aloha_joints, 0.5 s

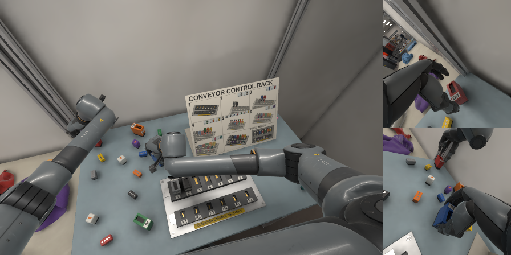R joints 37 32 -74 103 14 -56 54, 491 52 961, 1 0 -100, 83 56 1, 49, tips 16 14 123, 27 80 125, 6 80 124, -13 40 60. L joints 39 27 -38 58 8 -89 105, 661 345 972, 0 1 -100, -21 -98 -1, 76, tips 17 -1 123, 28 -93 125, 6 -94 125, -13 -40 66. Torso joints 851. Base. Camera 124 -15 1598, 60 -13 -79, -20 -98 0
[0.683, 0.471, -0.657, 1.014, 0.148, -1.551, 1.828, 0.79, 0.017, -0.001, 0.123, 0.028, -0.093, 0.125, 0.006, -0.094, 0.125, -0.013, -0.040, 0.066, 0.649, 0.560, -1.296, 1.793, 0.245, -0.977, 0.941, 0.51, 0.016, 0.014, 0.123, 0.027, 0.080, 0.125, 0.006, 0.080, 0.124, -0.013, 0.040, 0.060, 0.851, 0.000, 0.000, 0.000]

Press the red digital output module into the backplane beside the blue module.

[0.681, 0.471, -0.657, 1.017, 0.147, -1.552, 1.830, 0.79, 0.016, -0.001, 0.123, 0.028, -0.093, 0.125, 0.006, -0.094, 0.125, -0.013, -0.041, 0.066, 0.540, 0.699, -1.198, 2.116, 0.138, -1.313, 1.173, 0.36, 0.021, 0.060, 0.107, 0.025, 0.054, 0.119, 0.006, 0.056, 0.117, -0.013, 0.042, 0.056, 0.851, 0.000, 0.000, 0.000]
